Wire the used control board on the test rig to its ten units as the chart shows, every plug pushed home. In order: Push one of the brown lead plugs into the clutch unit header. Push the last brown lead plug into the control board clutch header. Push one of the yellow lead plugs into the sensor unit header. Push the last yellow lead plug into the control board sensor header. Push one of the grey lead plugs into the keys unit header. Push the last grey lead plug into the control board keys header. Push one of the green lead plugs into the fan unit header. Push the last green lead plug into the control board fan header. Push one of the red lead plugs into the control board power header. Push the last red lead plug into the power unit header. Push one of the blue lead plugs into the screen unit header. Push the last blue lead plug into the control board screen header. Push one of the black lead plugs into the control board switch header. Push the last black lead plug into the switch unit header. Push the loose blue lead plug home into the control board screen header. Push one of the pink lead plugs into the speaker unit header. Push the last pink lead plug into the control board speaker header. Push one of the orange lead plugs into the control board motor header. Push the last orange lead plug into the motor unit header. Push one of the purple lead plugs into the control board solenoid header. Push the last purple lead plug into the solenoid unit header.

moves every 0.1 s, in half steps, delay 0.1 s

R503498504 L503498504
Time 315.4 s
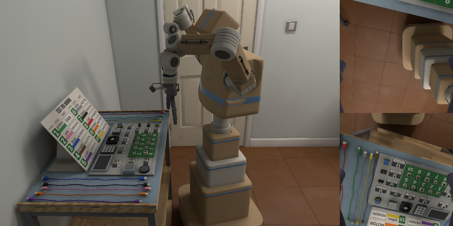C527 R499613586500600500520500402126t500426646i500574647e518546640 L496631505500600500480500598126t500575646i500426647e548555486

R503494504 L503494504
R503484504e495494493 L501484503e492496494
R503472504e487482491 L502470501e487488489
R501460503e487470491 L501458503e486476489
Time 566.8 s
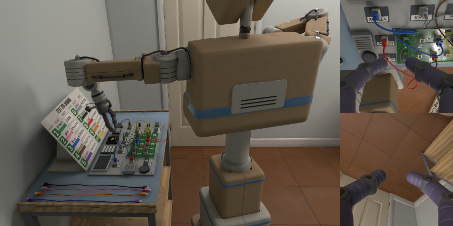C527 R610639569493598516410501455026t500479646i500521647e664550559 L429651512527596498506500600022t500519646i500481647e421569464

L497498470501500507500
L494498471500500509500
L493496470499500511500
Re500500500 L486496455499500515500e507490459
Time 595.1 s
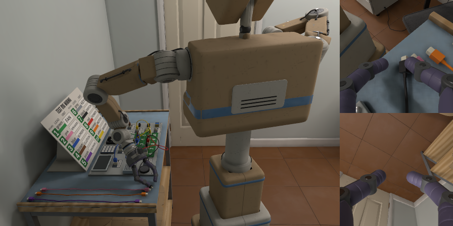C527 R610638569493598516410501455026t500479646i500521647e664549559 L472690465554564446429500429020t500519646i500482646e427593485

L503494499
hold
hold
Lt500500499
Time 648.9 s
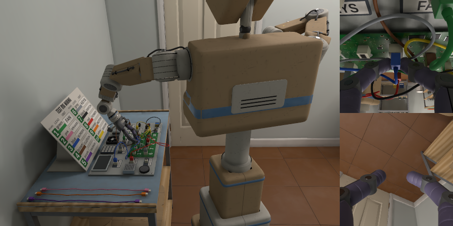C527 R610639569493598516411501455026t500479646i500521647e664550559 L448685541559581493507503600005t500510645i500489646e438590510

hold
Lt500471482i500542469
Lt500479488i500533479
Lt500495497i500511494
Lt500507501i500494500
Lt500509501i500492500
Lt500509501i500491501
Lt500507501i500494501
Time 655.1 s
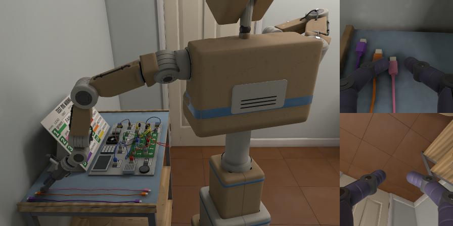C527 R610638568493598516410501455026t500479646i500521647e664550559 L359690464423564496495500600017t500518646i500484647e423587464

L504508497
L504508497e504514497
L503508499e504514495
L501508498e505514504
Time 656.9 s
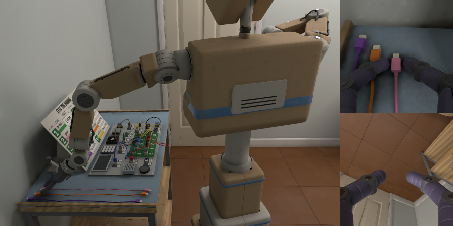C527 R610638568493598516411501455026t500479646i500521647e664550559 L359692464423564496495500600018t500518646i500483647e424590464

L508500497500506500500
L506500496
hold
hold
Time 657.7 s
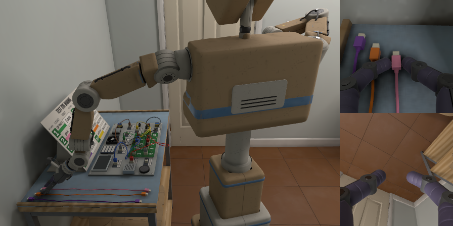C527 R610638569493598516410501455026t500479646i500521647e664550559 L360693464423564498498500600011t500514646i500487647e424590464

Lt500494500i500501500
Lt500488494i500517492
Lt500477487i500533480
Lt500474483i500539473
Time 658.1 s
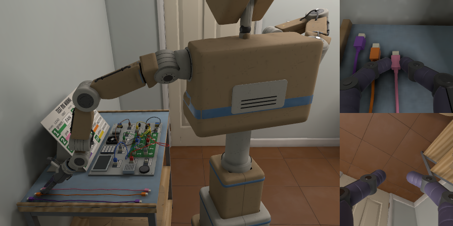C527 R610638568493598516410501455026t500479646i500521647e664550559 L360693464423564498498500600007t500511646i500488647e424590464

Lt500480489i500532481
Lt500487493i500523488
L504486500t500488494i500522489
L506466501501500498500
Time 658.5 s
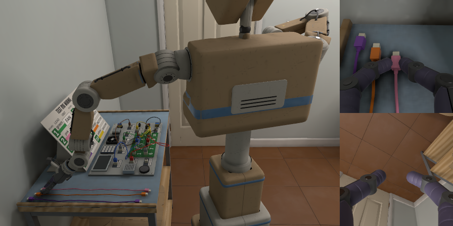C527 R610638568493598516411501455026t500479646i500521647e664550559 L360693464423564498498500600006t500511645i500489646e424590464

L516444503501500489500
L532430511502500479500t500485493i500524488
L554430522501500465500t500482491i500528485
L573436533501500452500t500479489i500532481
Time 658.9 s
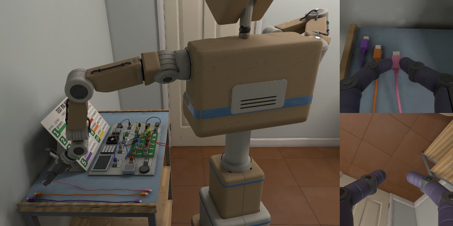C527 R610638568493598516410501455026t500479646i500521647e664550559 L364682465430572498498500600006t500511645i500489646e422577457

L584446541501502443500t500476487i500536477
L588454543502502436500t500474484i500539473
L584460539500500436500t500471482i500542470
L582464538500498436500
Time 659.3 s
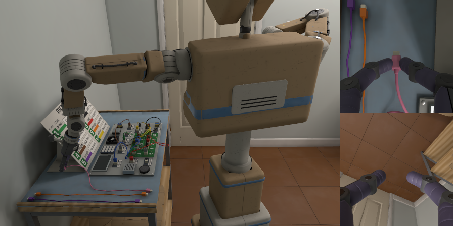C527 R610638568493598516410501455026t500479646i500521647e664550559 L382673474464593500499500600005t500511645i500489646e424563445

L578468536502496436500i500542469
L580470537503492435500
L580474532503484439500
L579480530506474443500
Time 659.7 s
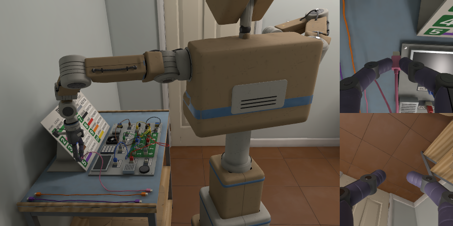C527 R610638569493598516411501455026t500479646i500521647e664550559 L401666482512599501493500600005t500511645i500489646e423564449

L574486525508464448500
L576492522510458452500
L573496520512454457500
L574498516514450462500
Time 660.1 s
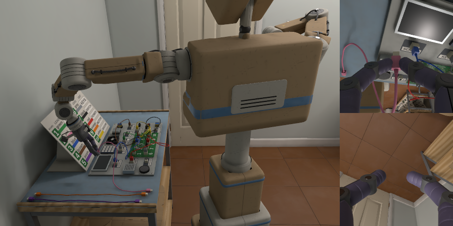C527 R610638569493598516411501455026t500479646i500521647e664550559 L415665487539591513469499595005t500511645i500489646e423566451

L575498515516448468500
L578498514518446473500e524498432
L582498515516442481500e533500423
L588498521512438490500e541498416
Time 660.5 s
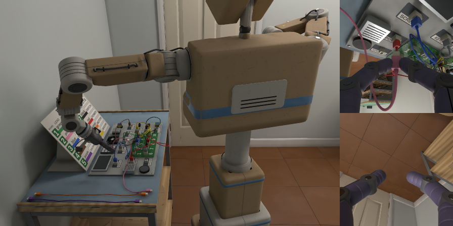C527 R610638568493598516410501455026t500479646i500521647e664550559 L430665492548579539437500578005t500511645i500489646e426564441

L592496521506436496500e546498420
R503498499 L595496524505436498500e547510427
L579498521503448499500e537520447
L549500513501466498500e520518472
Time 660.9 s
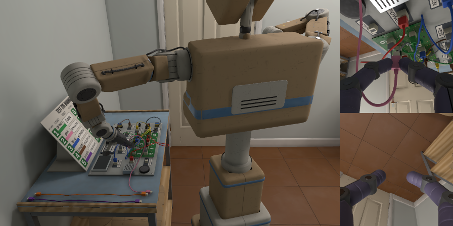C527 R610638568493598516410501455026t500479646i500521647e664550559 L448665497528576559410499543005t500511645i500489646e435564425

L527504504500482500500
L521506503500488500500t500477487i500536476
L521504503502488501500t500482491i500529483
L510500503500490504500t500488495i500522489e470484543
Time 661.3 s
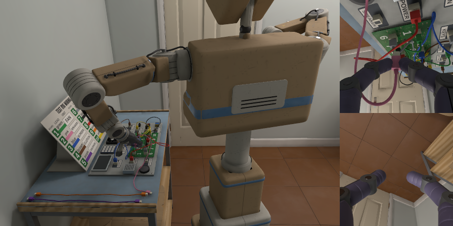C527 R610638569493598516411501455026t500479646i500521647e664550559 L454666499519576562405500530005t500511645i500489646e438568421

L512502503500490504500e429468610
L529508505501488498500t500486493i500524487e422490638
L535510506503486495500t500482491i500528484e453528600
L530510503502484496500t500479489i500532481e471542573
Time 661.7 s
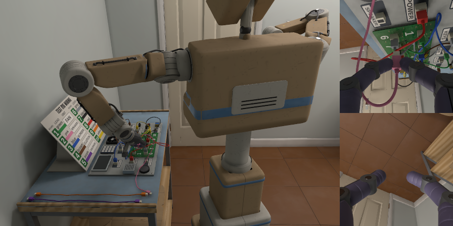C527 R610638569493598516410501455026t500479646i500521647e664550559 L458668500514576563403499522006t500512646i500489646e427565438

L526528502502480501500i500530482
L530548503501476503500t500486493i500522488
L523552502500482500500t500484492i500525486e505606572
L515542501500490500500t500480490i500530483e510568534
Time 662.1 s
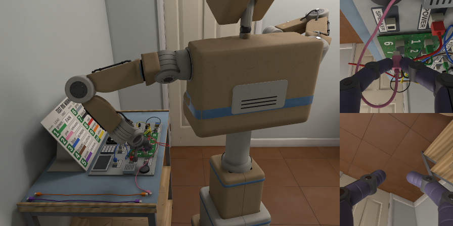C527 R610638568493598516410501455026t500479646i500521647e664550559 L463675501506576565400500509006t500512646i500489646e423580456

L508522497t500481491i500528484e508534511
L505506498t500484492i500524487
L503498499t500487494i500521489
hold
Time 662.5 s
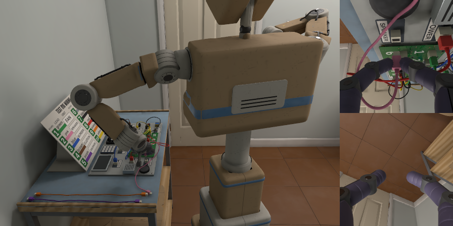C527 R610638568493598516411501455026t500479646i500521647e664550559 L464680501504576565400500506006t500512646i500489646e424589461

hold
hold
hold
hold
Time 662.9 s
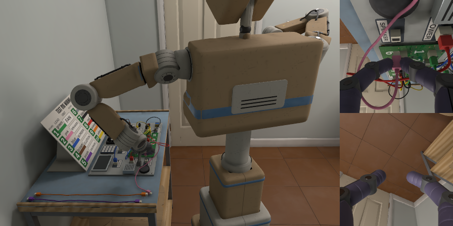C527 R610638569493598516410501455026t500479646i500521647e664550559 L464680501504576565400500506006t500512646i500489646e424589461

hold
hold
hold
hold
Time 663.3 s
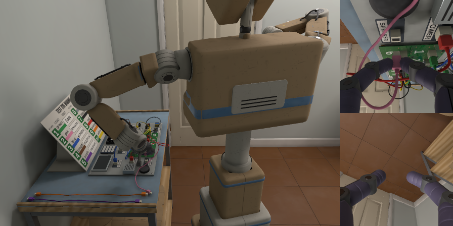C527 R610638568493598516411501455026t500479646i500521647e664550559 L464680501504576565400500506006t500512646i500489646e424589461

hold
hold
hold
hold
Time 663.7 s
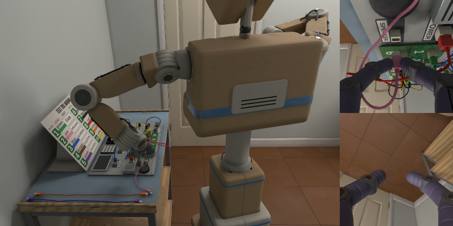C527 R610638569493598516410501455026t500479646i500521647e664550559 L464680501504576565400500506006t500512646i500489646e424589461

hold
hold
hold
hold
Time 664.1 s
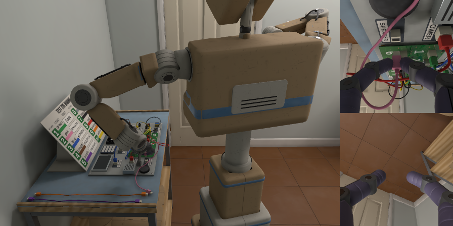C527 R610638569493598516410501455026t500479646i500521647e664550559 L464680501504576565400500506006t500512646i500489646e424589461

hold
hold
hold
hold
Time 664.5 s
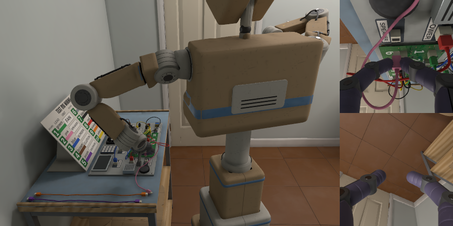C527 R610638569493598516410501455026t500479646i500521647e664550559 L464680501504576565400500506006t500512646i500489646e424589461

hold
hold
hold
hold
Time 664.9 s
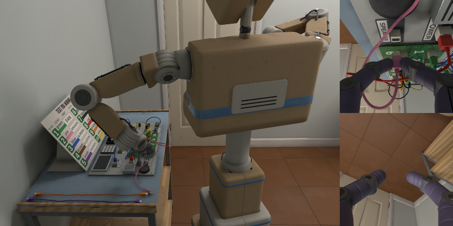C527 R610638569493598516410501455026t500479646i500521647e664550559 L464680501504576565400500506006t500512646i500489646e424589461

hold
hold
hold
hold
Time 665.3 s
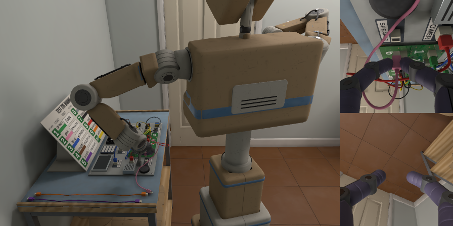C527 R610638569493598516410501455026t500479646i500521647e664550559 L464680501504576565400500506006t500512646i500489646e424589461

hold
hold
hold
hold
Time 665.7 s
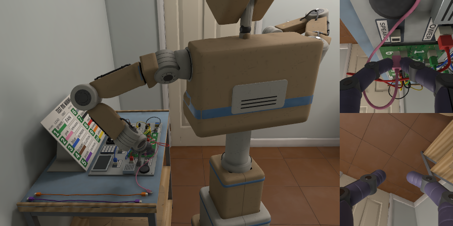C527 R610638569493598516410501455026t500479646i500521647e664550559 L464680501504576565400500506006t500512646i500489646e424589461

hold
hold
hold
hold
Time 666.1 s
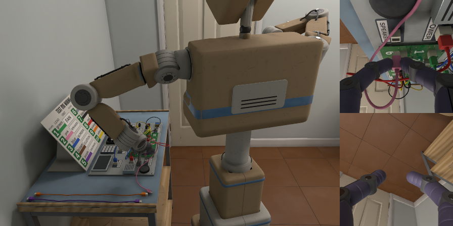C527 R610638569493598516410501455026t500479646i500521647e664550559 L464680501504576565400500506006t500512646i500489646e424589461

hold
hold
hold
hold
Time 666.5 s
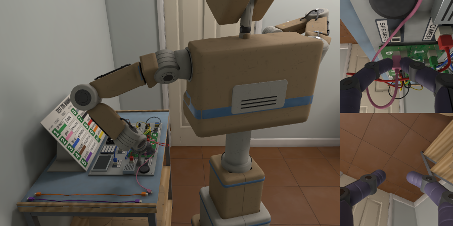C527 R610638569493598516410501455026t500479646i500521647e664550559 L464680501504576565400500506006t500512646i500489646e424589461

hold
hold
hold
hold
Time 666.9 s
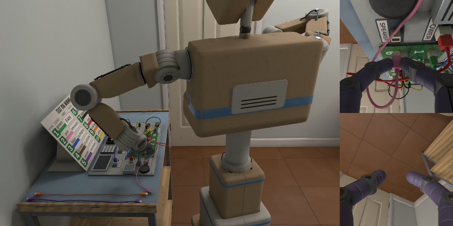C527 R610638569493598516410501455026t500479646i500521647e664550559 L464680501504576565400500506006t500512646i500489646e424589461

hold
hold
hold
hold
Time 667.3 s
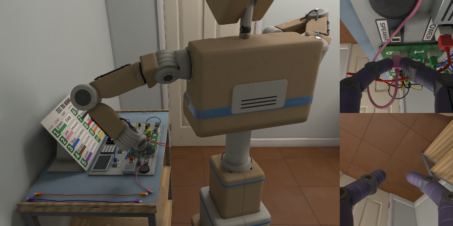C527 R610638569493598516410501455026t500479646i500521647e664550559 L464680501504576565400500506006t500512646i500489646e424589461

hold
hold
hold
hold
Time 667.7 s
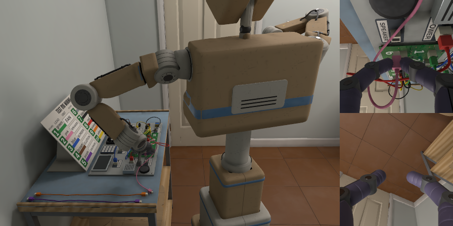C527 R610638569493598516410501455026t500479646i500521647e664550559 L464680501504576565400500506006t500512646i500489646e424589461

L501500498
L501504498
L504508497500498500500
L504508497
L502508496e504508497
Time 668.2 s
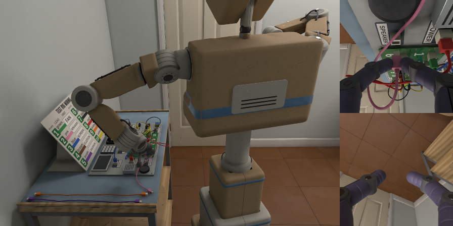C527 R610638569493598516410501455026t500479646i500521647e664550559 L464681501503576565400500505006t500512646i500489646e425591461

L501508498e504506493
L502510496e503506495
L503510499e504510500
L503510499e503508499
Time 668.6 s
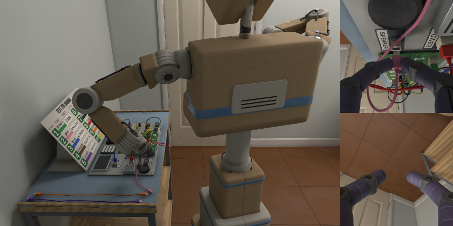C527 R610638568493598516410501455026t500479646i500521647e664550559 L464684501503576565400500505006t500512646i500489646e425592460

L502508501e504508497
L501508498e504506497
L503510499t500483492i500525487e503506499
L502512501t500480490i500529484e504510500
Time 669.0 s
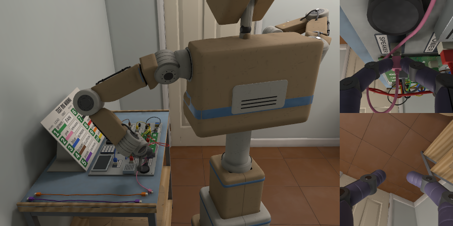C527 R610638568493598516410501455026t500479646i500521647e664550559 L464685501503575566400500505006t500512645i500489646e426594460

L502516501t500477488i500533480e504512500
L502518501t500474485i500536476e505512498
L500516500t500472483i500539473e505510498
L500514500t500471482i500541471e505510498
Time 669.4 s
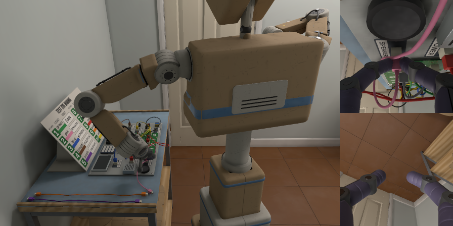C527 R610638568493598516411501455026t500479646i500521647e664550559 L464687501503575566400500505005t500511645i500490645e426595459

L503514499498500499500e503508499
L501510498
L501504498
L501500498
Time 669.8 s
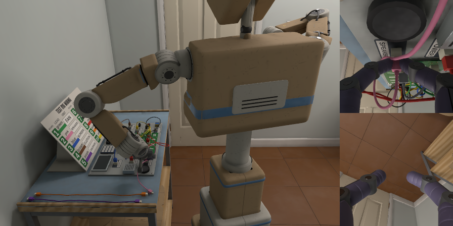C527 R610639569493598516411500455026t500479646i500521647e664550559 L464687501503575566400500504005t500511645i500490645e426595458

L501498498
hold
hold
hold
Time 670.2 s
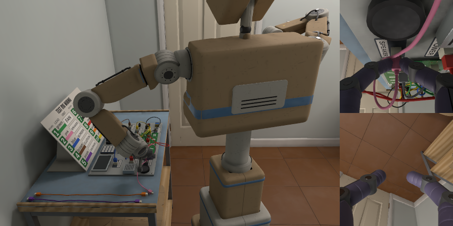C527 R610638569493598516410501455026t500479646i500521647e664550559 L464687501503576565400500505005t500511645i500490645e426594458

hold
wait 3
Lt500476486i500535477
Lt500490495i500517491
Lt500504500i500497500
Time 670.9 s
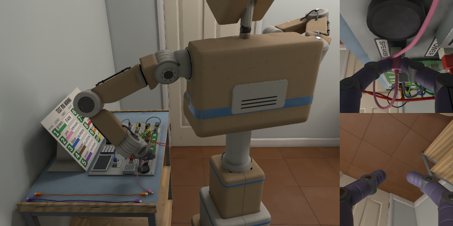C527 R610638569493598516410501455026t500479646i500521647e664550559 L464687501503576565400500505005t500511645i500490645e426594458

Lt500508501i500492501
Lt500508502i500491502
Li500491502
Lt500502501i500497501
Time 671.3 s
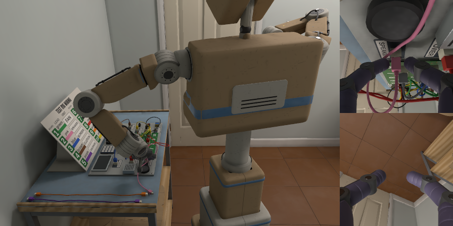C527 R610638569493598516410501455026t500479646i500521647e664550559 L463687501503576565400500505020t500519646i500482646e426594458

L504496497
L502484487
L499468475i500501500
L491450464
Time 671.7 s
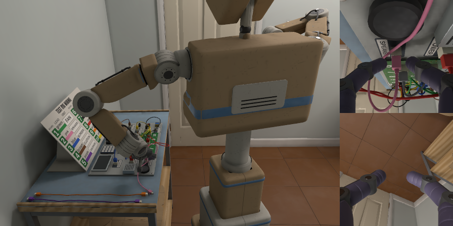C527 R610638569493598516411501455026t500479646i500521647e664550559 L464686500503576565400500505023t500520647i500480647e426594458

L479434461
L457422466496500500500
L435416468486500502500
L428432465469496500500e509324469
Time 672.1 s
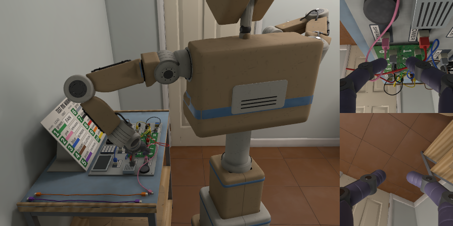C527 R610638568493598516410501455026t500479646i500521647e664550559 L457672492503578563400500505023t500520647i500481647e423579452

L433456454452492499500e522340486
L447478445443486499500
L462494441441478498500
L485504444442472496500
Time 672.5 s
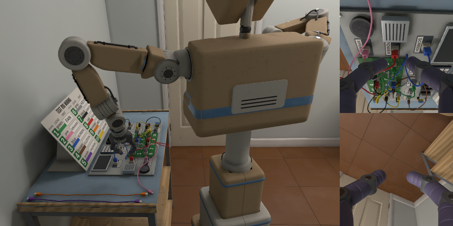C527 R610638569493598516410501455026t500479646i500521647e664550559 L444665483499594535400501497022t500520647i500481647e426548449

L506512447444468492500
L524516456446466492500
L534518463445466489500
L539518470447464485500
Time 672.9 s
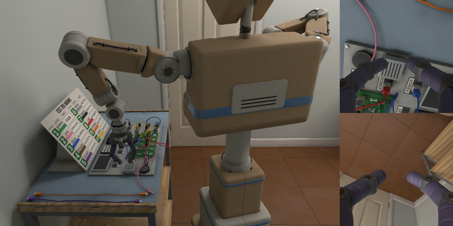C527 R610638569493598516410501455026t500479646i500521647e664550559 L446668472502600497403501474022t500520647i500481647e425547455

L540520473451462483500
L543522472452462481500
L545522471453464477500
L550526471456462472500
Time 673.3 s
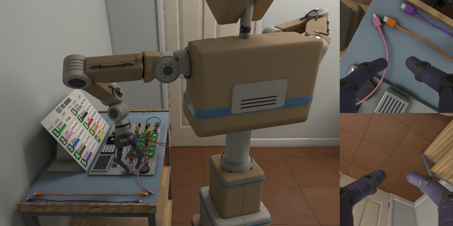C527 R610638569493598516410501455026t500479646i500521647e664550559 L455672466520592466414501450022t500520647i500481647e421566458

L553530468458462468500
L553536470461466470500
L550544471469470472500e521586517
L541542475480480481500e517560520
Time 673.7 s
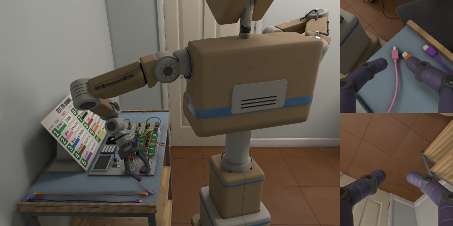C527 R610638568493598516410501455026t500479646i500521647e664550559 L466679459550572451430500429022t500520647i500481647e424587459

L528536483489490490500e513538515
L517522488e507524512
L509508495
L504500497
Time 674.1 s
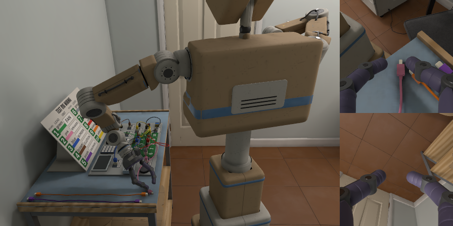C527 R610638569493598516410501455026t500479646i500521647e664550559 L471686456558564450435500424022t500520647i500481647e426596462

hold
Lt500498500i500502500
L501500498t500495498i500506498
L503506499500502500500t500498500i500502500
L503510499500504500500
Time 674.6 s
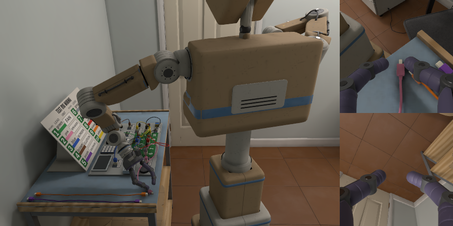C527 R610638569493598516410501455026t500479646i500521647e664550559 L471686456558564450435500424016t500517646i500484646e426596462

L503510499500504500500
L503508499502504501500
L504508497
L502510496e502506510
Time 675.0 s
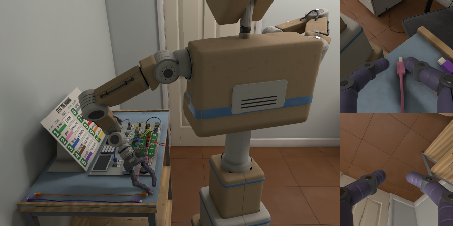C527 R610638569493598516410501455026t500479646i500521647e664550559 L471689456556565449433500426018t500518647i500483647e428599464

L502510496e502506510
L500510500500500500500e504508511
L503510499
L502510501
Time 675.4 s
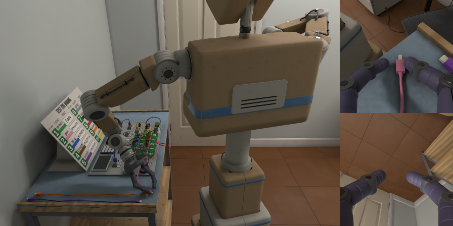C527 R610638569493598516410501455026t500479646i500521647e664550559 L471691456557564448433500426017t500517646i500483647e428600465

L500494500t500501500
L500494500
hold
hold
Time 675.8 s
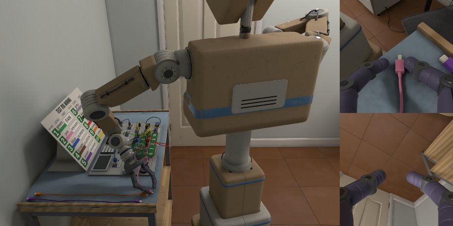C527 R610638569493598516410501455026t500479646i500521647e664550559 L471691456556564448433500426018t500517646i500483647e428600465

hold
hold
L506498505
L512500512
